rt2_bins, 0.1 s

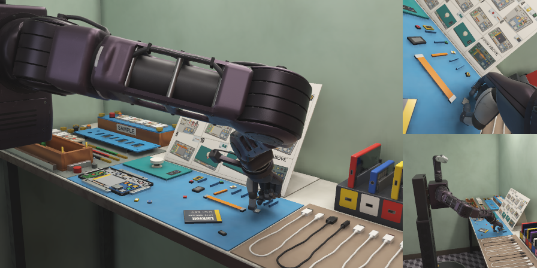R 490 -251 9, -1 0 -100, 98 20 -1, 9, tips 14 24 91, 14 55 92, 5 37 62, -9 34 55, -18 33 50. Base. Camera -247 -711 387, 74 63 -24, 65 -76 3

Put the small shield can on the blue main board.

0 128 128 126 128 128 128 226 128 128 128 128 128 128 128 128 128 128 128 128 128 128 128 128 128 128
